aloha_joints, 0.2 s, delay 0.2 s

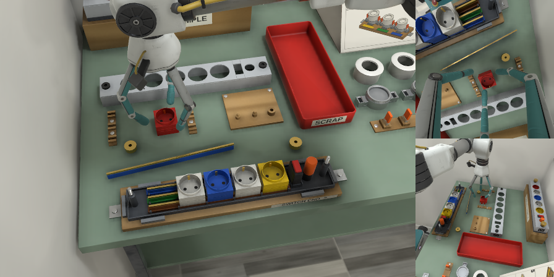R joints 113 8 -102 87 105 -81 44, 620 96 62, 0 0 -100, 84 54 0, 62, tips 0 -38 200, 32 19 200, -32 18 200. Torso joints 243. Camera 125 138 645, 58 -14 -80, -27 -96 -2
[1.968, 0.136, -1.781, 1.517, 1.830, -1.415, 0.761, 0.35, 0.000, -0.038, 0.200, 0.032, 0.019, 0.200, -0.032, 0.018, 0.200, 0.243]

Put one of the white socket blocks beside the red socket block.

[2.066, 0.229, -1.758, 1.864, 1.878, -1.383, 1.092, 0.35, 0.000, -0.038, 0.200, 0.031, 0.018, 0.199, -0.033, 0.018, 0.200, 0.243]
